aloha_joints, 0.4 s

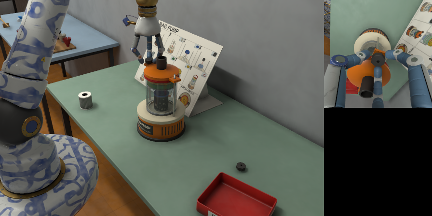R joints -31 28 -3 79 1 73 28, 509 244 254, 0 -1 -100, 100 -1 1, 35, tips 0 -26 147, 22 12 146, -22 13 147. Torso joints 464. Base. Camera 85 -644 665, 40 75 -53, 88 -47 0
[-0.536, 0.489, -0.051, 1.377, 0.016, 1.274, 0.496, 0.25, 0.000, -0.026, 0.147, 0.022, 0.012, 0.146, -0.022, 0.013, 0.147, 0.464, 0.000, 0.000, 0.000]

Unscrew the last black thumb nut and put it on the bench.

[-0.659, 0.492, -0.231, 1.385, 0.106, 1.270, 1.399, 0.23, 0.000, -0.022, 0.146, 0.020, 0.011, 0.146, -0.020, 0.012, 0.146, 0.464, 0.000, 0.000, 0.000]
